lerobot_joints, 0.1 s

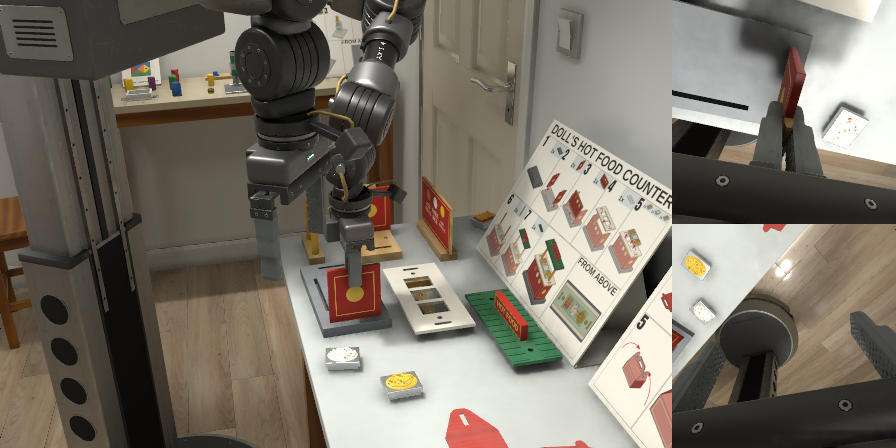R joints 97 43 -109 113 -75 0 159, 475 -297 329, 0 0 -100, 0 -100 0, 110. L joints 69 1 -118 84 -61 -18 29, 412 35 101, 0 1 -100, 57 -82 0, 5. Torso joints 943. Base. Camera 806 -953 691, -36 83 -42, 93 37 -4
{"right_j1.pos": 97.2, "right_j2.pos": 42.6, "right_j3.pos": -109.1, "right_j4.pos": 112.6, "right_j5.pos": -74.9, "right_j6.pos": -0.5, "right_j7.pos": 159.0, "right_grip.pos": 100, "left_j1.pos": 69.4, "left_j2.pos": 0.5, "left_j3.pos": -117.7, "left_j4.pos": 84.2, "left_j5.pos": -60.7, "left_j6.pos": -18.1, "left_j7.pos": 28.6, "left_grip.pos": 5, "t1.pos": 943.4, "forward.pos": 0.0, "left.pos": 0.0, "turn_left.pos": 0.0}

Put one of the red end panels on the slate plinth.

{"right_j1.pos": 97.2, "right_j2.pos": 42.6, "right_j3.pos": -109.1, "right_j4.pos": 112.5, "right_j5.pos": -74.9, "right_j6.pos": -0.5, "right_j7.pos": 159.0, "right_grip.pos": 100, "left_j1.pos": 69.4, "left_j2.pos": 0.4, "left_j3.pos": -117.7, "left_j4.pos": 84.0, "left_j5.pos": -60.8, "left_j6.pos": -18.0, "left_j7.pos": 28.6, "left_grip.pos": 20, "t1.pos": 943.4, "forward.pos": 0.2, "left.pos": 0.0, "turn_left.pos": 0.0}
